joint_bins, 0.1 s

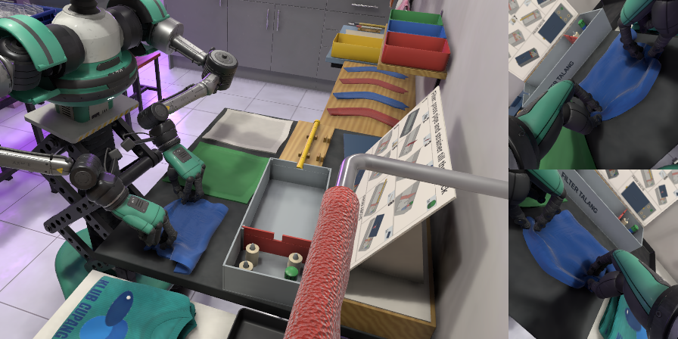R joints 70 88 -81 121 67 -37 19, 453 -302 17, 1 1 -100, 92 38 1, 9, tips 15 43 122, 23 63 125, 6 71 124, -10 42 56, -22 42 51. L joints 78 6 -92 101 31 -88 87, 431 -137 16, 2 -1 -100, -99 14 -2, 5, tips 16 -32 123, 24 -47 125, 6 -57 123, -10 -43 56, -22 -41 51. Torso joints 226. Base. Camera 909 -796 664, -33 75 -57, 90 43 4

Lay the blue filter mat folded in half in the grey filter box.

129 129 129 129 129 127 128 0 128 128 128 128 128 128 128 128 128 128 128 128 128 128 128 128 128 129 129 129 127 128 0 128 128 128 128 128 128 128 128 128 128 128 128 128 128 128 128 128 128 128
